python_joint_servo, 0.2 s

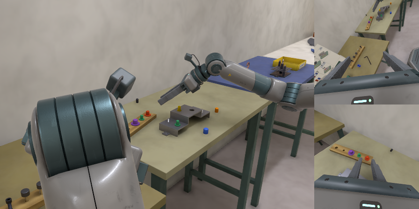R joints 58 34 -46 94 -131 66 18, 819 -175 98, 68 34 -64, 44 -90 -1, 35. L joints -4 66 49 124 -78 88 -33, 460 464 261, 63 -47 -62, -75 -57 -33, 128. Torso joints 624. Base. Camera 103 716 544, 59 -71 -38, -76 -65 2
right.servo_j([1.012, 0.599, -0.803, 1.645, -2.288, 1.149, 0.311])
right.gripper.move(0.035)
left.servo_j([-0.070, 1.156, 0.853, 2.168, -1.354, 1.541, -0.580])
left.gripper.move(0.128)
torso.move(0.624)
base.move(0.000, 0.000, 0.000)

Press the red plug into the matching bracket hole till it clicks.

right.servo_j([1.037, 0.505, -0.827, 1.482, -2.346, 1.090, 0.287])
left.servo_j([-0.070, 1.155, 0.854, 2.169, -1.353, 1.543, -0.579])
base.move(0.000, 0.000, 0.001)
